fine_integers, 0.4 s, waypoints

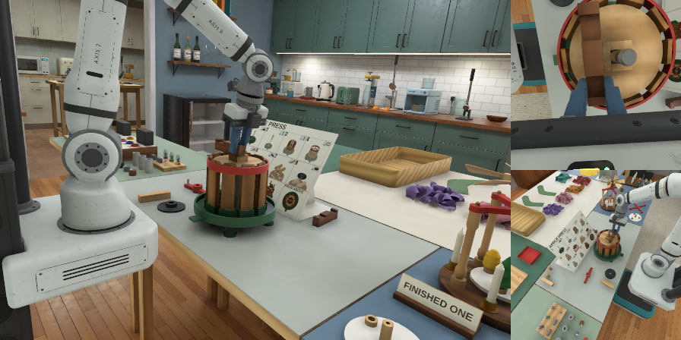R 408 -62 233, -1 26 -97, 100 2 0, 21. Base. Camera -151 -797 428, 63 73 -26, 77 -63 7
40830,-6246,23274,-20568,-21028,-2710,2115,0,0,0

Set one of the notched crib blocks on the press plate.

40822,-6242,22294,-20555,-21091,-2716,1143,-3,0,1
